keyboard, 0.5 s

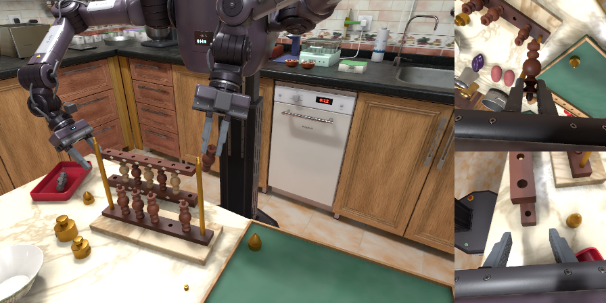R -404 435 736, 60 77 -23, -36 0 -93, 55. L -34 278 513, -21 86 -46, 97 25 3, 18. Base. Camera 512, 0 48 87, 100 1 0

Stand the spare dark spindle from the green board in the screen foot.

R> d15 f18 s5 q1 L> a56 f6 w22 k16 e12 l7 x18
